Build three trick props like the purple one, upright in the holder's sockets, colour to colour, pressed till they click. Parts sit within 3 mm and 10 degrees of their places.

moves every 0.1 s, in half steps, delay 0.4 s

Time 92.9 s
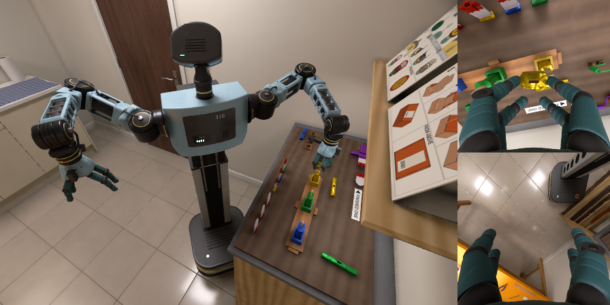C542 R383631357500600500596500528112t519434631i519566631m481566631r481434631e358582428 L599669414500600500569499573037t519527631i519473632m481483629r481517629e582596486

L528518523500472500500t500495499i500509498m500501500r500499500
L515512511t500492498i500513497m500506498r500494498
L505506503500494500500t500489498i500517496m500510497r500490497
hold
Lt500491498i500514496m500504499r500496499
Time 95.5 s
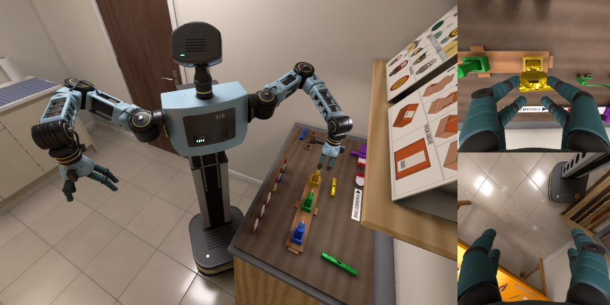C542 R383631357500600500596500528112t519434631i519566631m481566631r481434631e358582428 L606675421501600502549498587037t519526631i519473631m481481630r481519629e581596488

L500514500i500507498m500495501r500505501
L500514500t500497499m500495501
L498514501t500496500m500498501r500502501
L500512500t500493499i500513497m500504499r500496499
L500512500t500489497i500518495m500510497r500491497
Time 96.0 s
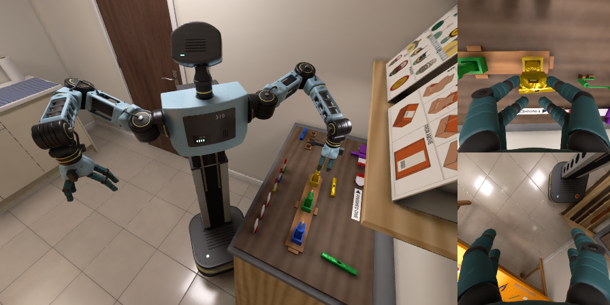C542 R383631357500600500596500528112t519434631i519566631m481566631r481434631e358582428 L606677421501600502549498587038t519526631i519473632m481483629r481517629e582596487

L500512500t500488497m500510497r500490497
L498512501t500490498i500515497m500504499r500496499
L498514501t500493499i500512498m500497501r500502501
L499514498t500495499i500509498m500494502r500506502
L499512498t500496499i500508498m500493502r500507502
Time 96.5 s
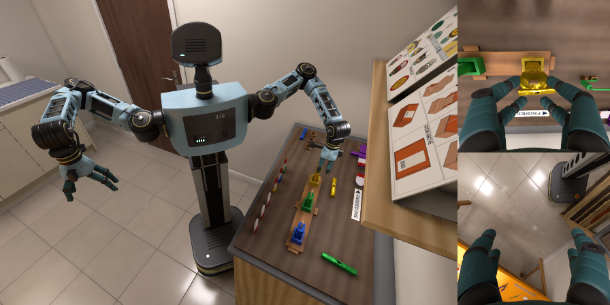C542 R383631357500600500596500528112t519434631i519566631m481566631r481434631e358582428 L606680421501600502549498587037t519526631i519473631m481485629r481515628e583596486

L500512500i500507499m500494502r500507502
L500512500t500497499i500506499m500495501
L500514500
L500512500t500495499i500508498m500500499r500500499
L500512500t500493499i500513497m500505499r500496499e501508502
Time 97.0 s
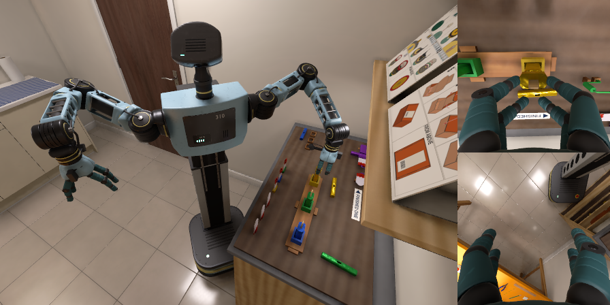C542 R383631357500600500596500529112t519434631i519566631m481566631r481434631e358582428 L606683420501600502549498587038t519527631i519473632m481483630r481517629e584596485

L500510500t500490498i500517496m500509498r500492498
Lt500489497i500518495m500509497r500491497
L498504501t500490498i500515496m500505498r500495498
Lt500493498i500512497m500499500r500501500
Lt500495499i500510498m500495502r500505502
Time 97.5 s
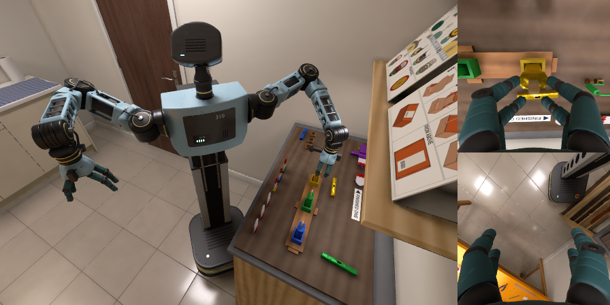C542 R383631357500600500596500528112t519434631i519566631m481566631r481434631e358582428 L606686421501600502549498587037t519526631i519473632m481481630r481519630e584597485

Lt500496499i500508498m500493502r500507502
Lt500496500i500507499m500493502r500506502
L500500500t500498500i500503499m500499500r500501500
L500498500t500499500i500501500m500504499r500496499
L500490500t500502500i500498500m500503499r500498499
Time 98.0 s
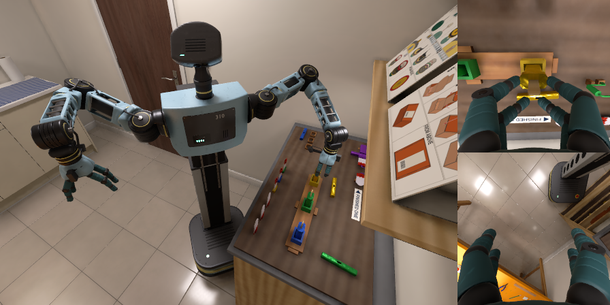C542 R383631357500600500596500529112t519434631i519566631m481566631r481434631e358582428 L606686421501600502549498587037t519527631i519473632m481484629r481517629e584597485

L500480500t500504500i500496500m500499499r500501499
L500454500t500511500i500490500m500485501r500514501
L500422500t500512500i500489500m500481502r500519502
L495400497500508500500t500507500i500493500m500482502r500517502
L488394489500524500500t500502500r500511501e480496520
